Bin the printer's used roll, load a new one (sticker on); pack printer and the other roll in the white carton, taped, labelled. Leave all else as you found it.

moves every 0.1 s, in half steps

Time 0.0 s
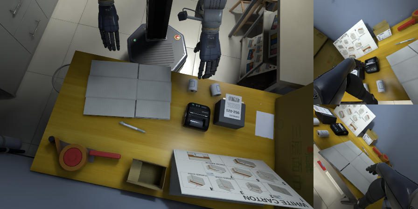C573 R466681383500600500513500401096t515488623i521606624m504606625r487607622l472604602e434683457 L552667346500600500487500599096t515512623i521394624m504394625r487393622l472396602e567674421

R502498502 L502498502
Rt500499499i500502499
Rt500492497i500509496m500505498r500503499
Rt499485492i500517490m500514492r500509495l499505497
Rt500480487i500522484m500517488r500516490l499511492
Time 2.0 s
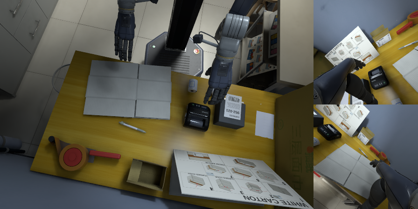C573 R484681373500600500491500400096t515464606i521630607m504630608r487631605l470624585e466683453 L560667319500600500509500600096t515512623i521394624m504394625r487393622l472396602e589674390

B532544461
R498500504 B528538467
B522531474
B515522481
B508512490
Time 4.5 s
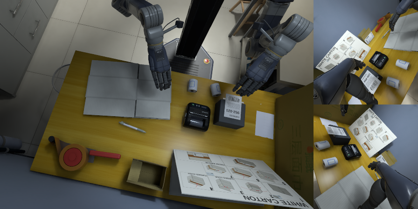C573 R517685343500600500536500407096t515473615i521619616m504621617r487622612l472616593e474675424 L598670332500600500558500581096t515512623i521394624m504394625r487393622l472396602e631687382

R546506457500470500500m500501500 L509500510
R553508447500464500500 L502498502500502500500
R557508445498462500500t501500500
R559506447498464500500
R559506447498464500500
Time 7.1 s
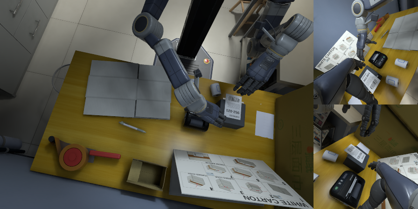C573 R561694301500600500598500478096t515473614i521620615m504621617r487622612l472616593e501651372 L599670333500600500559500581096t515512623i521394624m504394625r487393622l472396602e632687382

R496576504
R496566502e508520508
R500556504e508514506
R500544504
R500524502
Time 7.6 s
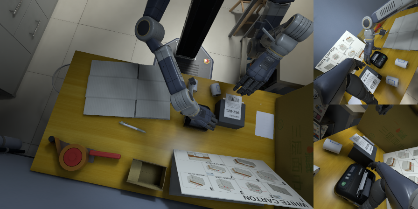C573 R561712302500600500597500476096t515473614i521620615m504621617r487622612l472616593e503658374 L599670333500600500559500581096t515512623i521394624m504394625r487393622l472396602e632687382

hold
hold
hold
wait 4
Rt500506504i500490506m500490506r500491506l500491507
Rt500512507i500486508m500487508r500488508l500489509
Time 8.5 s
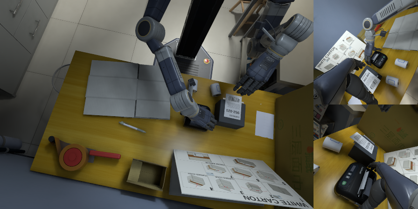C573 R561713301500600500597500476096t515476616i521616618m504617620r487618615l472611597e504658374 L599670333500600500559500581096t515512623i521394624m504394625r487393622l472396602e632687382

Rm500487508r500488508
Rt500508504i500495503m500494503r500495503
Rt500502501i500498501m500499500r500494502l500498502
R498500504t500502499i500495501m500498499l500499500
Rt500510502i500490503m500495500r500497501l500498501
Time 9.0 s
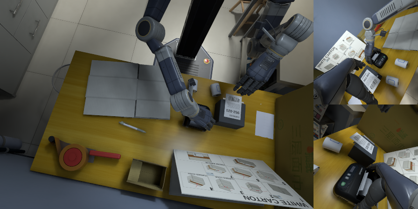C573 R561713301500600500597500476096t516482620i521608623m504609624r487607621l472603603e503658374 L599670333500600500559500581096t515512623i521394624m504394625r487393622l472396602e632687382

Rt500514503i500490503m500494501l500499501
Rt499514504i500489504m500492503r500496501l499498501
Rt499517503i500487504m500492502r500498501
R500500502t499516503m500491502l500502499
Ri500487504l500505497
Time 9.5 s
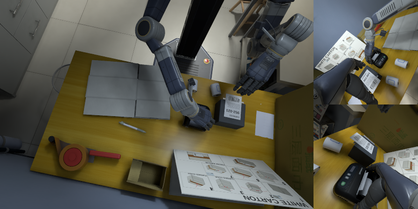C573 R561712301500600500597500476096t516485621i521608623m504608625r487608621l472603603e503658375 L599670333500600500559500581096t515512623i521394624m504394625r487393622l472396602e632687382

Rr501496501l501504498
Rt499508502i500493503m500495501r500498501l500499500
Rt499500500i500499500m500499500r499500500l500497501
Rt500499499i500501499m500502499r500502499l499499500
Rt500498498i500502498m500503498r500503498l499502499
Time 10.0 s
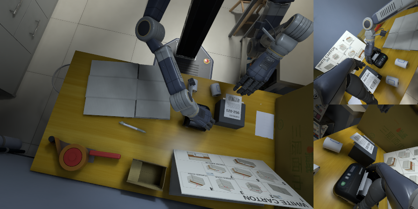C573 R561713301500600500597500476096t516484621i521610622m504609624r487608621l472603603e503658375 L599670333500600500559500581096t515512623i521394624m504394625r487393622l472396602e632687382

Rt500497498i500503498m500504498r500504497l500504498
Rt500494497i500508495m500509494r500510493l500509494
Rt499486492i500512492m500510493r500513491l500510492
Rt499488492m500510492l500509493
Rt497495496l499508493
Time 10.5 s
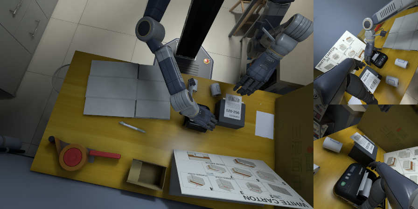C573 R561713301500600500597500476096t515470613i521621615m504620616r487622612l471615594e503658374 L599670333500600500559500581096t515512623i521394624m504394625r487393622l472396602e632687382

Rt500500499m500503498
Rt500502501l500503497
hold
hold
hold
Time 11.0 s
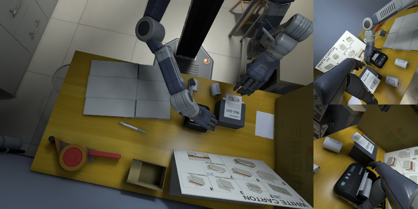C573 R561713301500600500597500476096t515470612i521623613m504623614r487624611l471620590e503658374 L599670333500600500559500581096t515512623i521394624m504394625r487393622l472396602e632687382

R500482504
R500452504
R500440504500504500500
R502446506500508500500
R502456508500516498500
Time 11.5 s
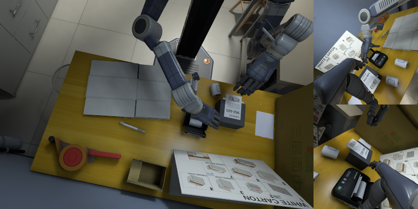C573 R561701302500600500596500472096t515471612i521623613m504623614r487624611l471620589e500656374 L599670333500600500559500581096t515512623i521394624m504394625r487393622l472396602e632687382

R503462510500528498500
R503466512500536500500e473500512
R503466512500536500500
R503470512500536500500
R503476512502538500500
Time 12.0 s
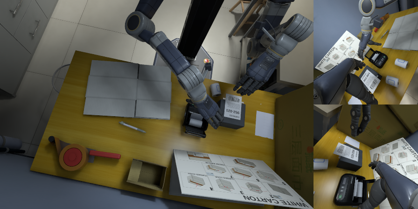C573 R562692305500600500581500442096t515471612i521623613m504623614r487624611l471620589e493656378 L599670333500600500559500581096t515512623i521394624m504394625r487393622l472396602e632687382

R505478512502538500500
R505478512500536500500
R503482510500528500500
hold
hold
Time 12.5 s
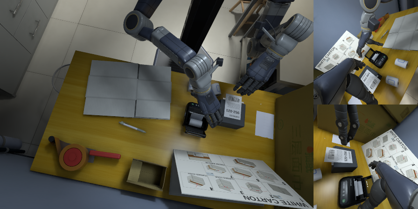C573 R562688306500600500565500424096t515471612i521623613m504623614r487624611l471620589e492657379 L599670333500600500559500581096t515512623i521394624m504394625r487393622l472396602e632687382

R500498500500500500500
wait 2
Rt500500501i500499501
Rt500504503i501495504m501497502r500491503l500498502
Rt503509507i502489508m501492506r500459506l501479514
Rt501513508i502486509m502487509r502425482l504443513
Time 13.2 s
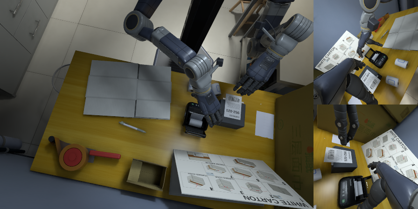C573 R563688306500600500565500424096t516476617i522616619m505619618r486598617l472608599e492657379 L599670333500600500559500581096t515512623i521394624m504394625r487393622l472396602e632687382

Rt500514507i502487507m502486508r503429459l508424484
Rt501509504i501492504m501490505r506459452l507442458
Rt499505502r503490474l507474460
Rr500499489l502497480
Rr500500496l501500494
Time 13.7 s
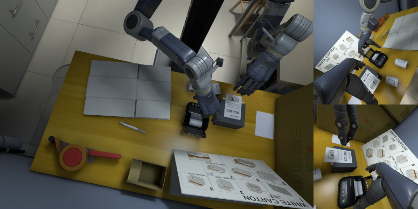C573 R563688306500600500565500424096t515487623i524606624m506607625r490540569l479539563e492657379 L599670333500600500559500581096t515512623i521394624m504394625r487393622l472396602e632687382

Rl500500496
R500500502500506500500t500511501i500491501m500492500
R500502502500518500500t500512501i500485501m500487500
R500504502500526500500t500512501i500486501m500487501e500502502
R500504502498530500500t500508501i500489500m500487501
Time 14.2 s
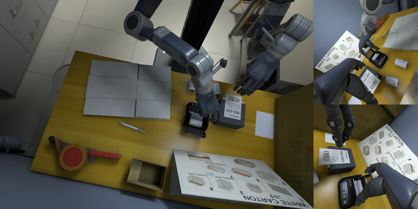C573 R562689306500600500554500416078t515499624i524591626m506594625r490540566l478539560e492657379 L599670333500600500559500581096t515512623i521394624m504394625r487393622l472396602e632687382

R498504500498532500500i500488500m500488500
R500504502500530500500t500502499i500489500m500488500
R500504502500530500500t500503499i500489500m500488500
R500504502500532500500t500507499i500488500m500488500
R500504500500532500500t500510500i500488500m500488500
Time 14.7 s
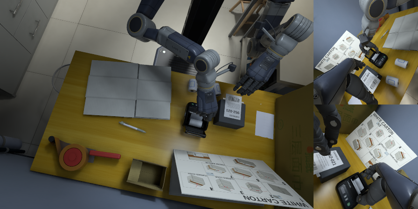C573 R562691306501600500526500403051t515508625i524573626m506575625r490540566l478539560e495659379 L599670333500600500559500581096t515512623i521394624m504394625r487393622l472396602e632687382

R500504500500530500500t500510500i500494500m500495500e514498491
R500506502500530500500t500511500i500496500m500495500
R498504500500530502500t500511500
R500504500500530502500t500507500m500499500
R500504500500532500500t500504499i500497499m500496499r500500499l501501499
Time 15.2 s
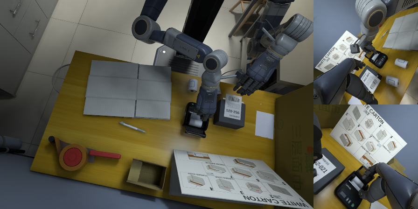C573 R562692305500600500497500400031t515522625i524567626m506568625r490540566l478539560e500660377 L599670333500600500559500581096t515512623i521394624m504394625r487393622l472396602e632687382

R500504502500532500500t500502500i500500499m501499500l501500500
R498504502500530500500t500505499i500498499m500498499
R498504502500526500500t501511498i499496499m500496499r500500498l500500498
Rt500502500i500501501m500501500r499500500l500501500
Rr500500501
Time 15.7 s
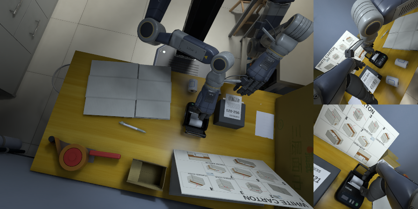C573 R562693305500600500476500403021t515529624i523565625m506565625r490540565l479539559e505660375 L599670333500600500559500581096t515512623i521394624m504394625r487393622l472396602e632687382

Rl500500501
hold
R500504502
R500520502500502500500
R498536502e500508506
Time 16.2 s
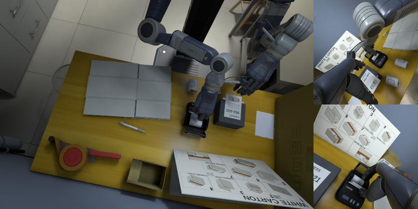C573 R562696305500600500475500403026t515526624i524567626m506567625r490540566l479539559e505661376 L599670333500600500559500581096t515512623i521394624m504394625r487393622l472396602e632687382

R498540502
R496538502
R498538502500502500500
R498532502
hold
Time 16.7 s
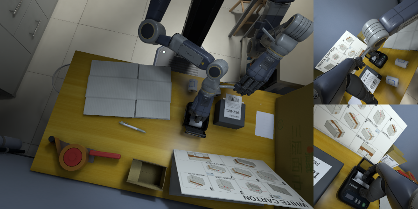C573 R562706305500600501474501403026t515526624i524567626m506567625r490540566l479539559e505664378 L599670333500600500559500581096t515512623i521394624m504394625r487393622l472396602e632687382

hold
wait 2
Rt500505500i500494500m500496500
R500500502
Rt500505500i500494500m500495500
Rt500504500i500494500m500495500
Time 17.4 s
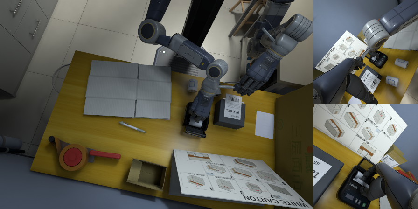C573 R562706305500600500474500403017t515531624i524561626m506563625r490540566l479539559e505665379 L599670333500600500559500581096t515512623i521394624m504394625r487393622l472396602e632687382

Rt500504500i500494500m500495500
Rt500504500i500493499m500495500
Rt500504500i500493499m500495500
Rt500504500i500494500m500495500
Rt500505500i500495500m500495500
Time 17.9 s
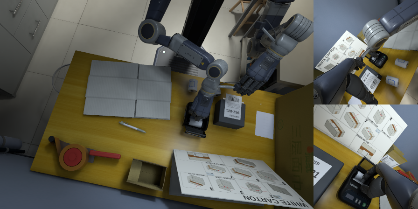C573 R562706305500600500474500403003t515536624i524552626m506556625r490540566l479539559e505665379 L599670333500600500559500581096t515512623i521394624m504394625r487393622l472396602e632687382

Rt500505500i500495499m500495500
Rt500505500m500495500
Rt500506500m500495500
Rt500507500i499497499m500495500
Rt500508499
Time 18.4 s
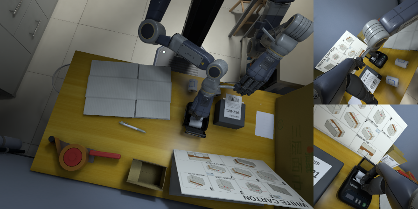C573 R562706305500600500474500403000t515539626i525549625m507551627r490540566l479539559e505665379 L599670333500600500559500581096t515512623i521394624m504394625r487393622l472396602e632687382

Rt501508497m499496498
Rt502521492i497491496m498489494r500500498l500500498
R498492500t503531487i495487494m498484491r500500497
R498472498t504535485i494485493m499483490l501500497
R498454498i494487494r500500497
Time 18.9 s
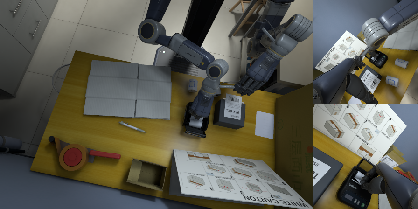C573 R561705305500600500474500403000t514542625i525547625m505549626r491540564l478539558e505664378 L599670333500600500559500581096t515512623i521394624m504394625r487393622l472396602e632687382

R500444498r500500497l501501498e497474482
R498436498l501500498e497468478
R498428500r500500497l500500498
R500422506l500500498
R505420518r499500497l500500498
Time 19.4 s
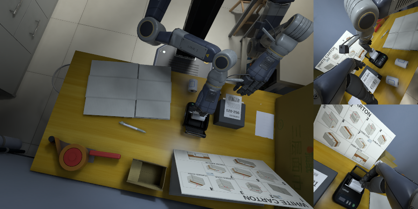C573 R561686304500600500474500403000t515543625i526547625m506550627r491540560l479540554e505656373 L599670333500600500559500581096t515512623i521394624m504394625r487393622l472396602e632687382

R508420528l500501498
R510420538r500501498l500501498e503466482
R510430539
R505462526l500501499
Rr499501499
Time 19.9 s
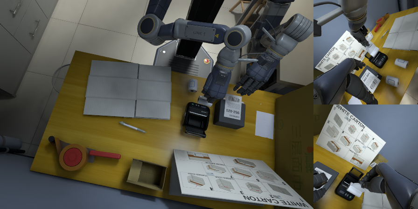C573 R563668312500600500474500403000t515543625i526547625m506550627r491541557l479541552e506650369 L599670333500600500559500581096t515512623i521394624m504394625r487393622l472396602e632687382

R500500502l500501499
Rr499501499
R500498502r500502499
hold
hold
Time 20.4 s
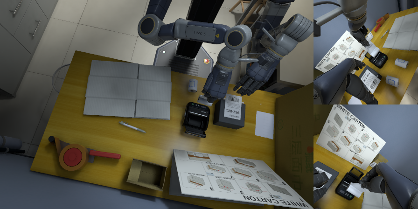C573 R564668312500600500474500403000t515543625i526547625m506550627r490542556l478542551e506650369 L599670333500600500559500581096t515512623i521394624m504394625r487393622l472396602e632687382

hold
hold
hold
B500497500
B502489500
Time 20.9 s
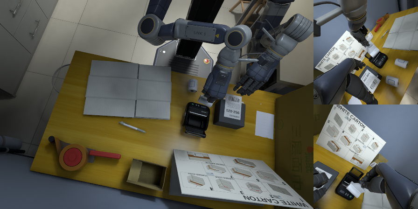C573 R563668312500600500474500403000t515543625i526547625m506550627r490543556l478542551e505650369 L599670333500600500559500581096t515512623i521394624m504394625r487393622l472396602e632687382

B504478501
B506467501
B507456500
B509448500
B510442501
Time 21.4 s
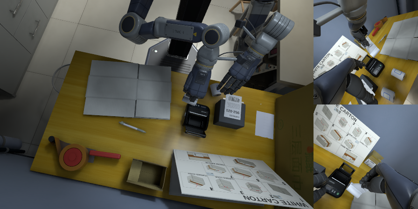C573 R543668313500600500474500403000t515543625i526547625m506550627r490543556l478542551e485650370 L579670333500600500559500581096t515512623i521394624m504394625r487393622l472396602e612687382

B511439502
B511437502
R500498502 B510437501
B510440501
B509445501
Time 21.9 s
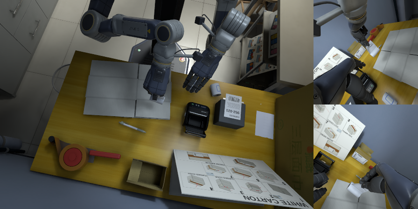C573 R509668314500600500475500403000t515543625i526547625m506550627r490543556l478542551e452650370 L544670334500600500559500581096t515512623i521394624m504394625r487393622l472396602e578687383

B508452501
B507461500
B505471500
B503482500
hold
